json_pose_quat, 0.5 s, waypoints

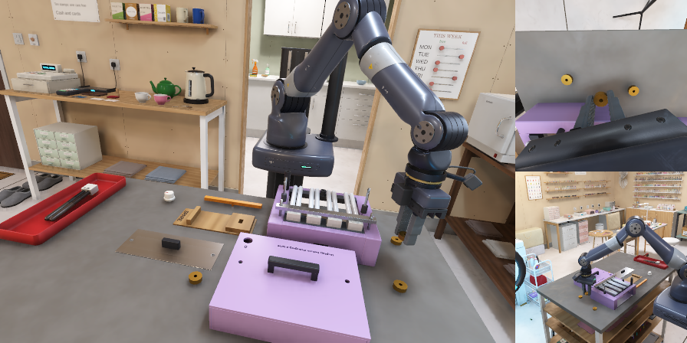R 529 310 949, 0 0 -100, 96 29 0, 25. Base. Camera 1094 84 1290, -91 -16 -39, -20 98 6
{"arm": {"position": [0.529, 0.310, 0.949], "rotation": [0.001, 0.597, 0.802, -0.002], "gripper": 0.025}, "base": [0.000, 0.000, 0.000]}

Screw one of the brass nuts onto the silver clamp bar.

{"arm": {"position": [0.524, 0.255, 1.037], "rotation": [-0.002, 0.157, 0.988, -0.002], "gripper": 0.019}}
